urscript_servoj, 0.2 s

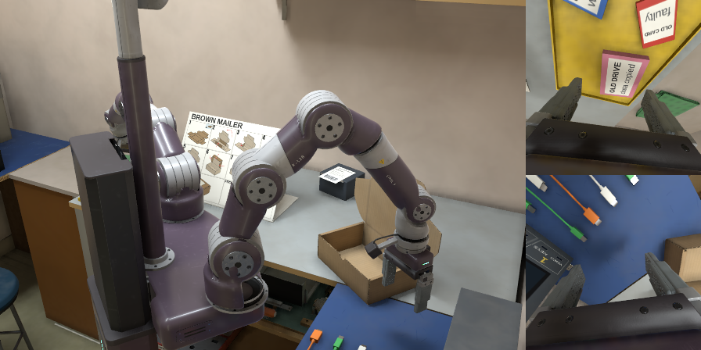R joints 19 17 17 106 1 38 -21, 407 -303 141, 1 0 -100, -3 100 0, 92. L joints 94 55 19 46 21 46 -61, 76 796 79, 24 28 -93, -72 69 2, 91. Torso joints 669. Camera -271 -989 874, 40 81 -44, 90 -44 -1
servoj([0.3264, 0.3044, 0.3048, 1.8566, 0.0120, 0.6645, -0.3632]) # right
rq_move(6) # right
servoj([1.6378, 0.9625, 0.3299, 0.8004, 0.3599, 0.8060, -1.0572]) # left
rq_move(8) # left
set_torso([0.669])

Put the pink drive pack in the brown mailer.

servoj([0.3330, 0.3034, 0.3063, 1.8592, 0.0093, 0.6630, -0.3675]) # right
servoj([1.6397, 1.0132, 0.3002, 0.7485, 0.3657, 0.8071, -1.0514]) # left
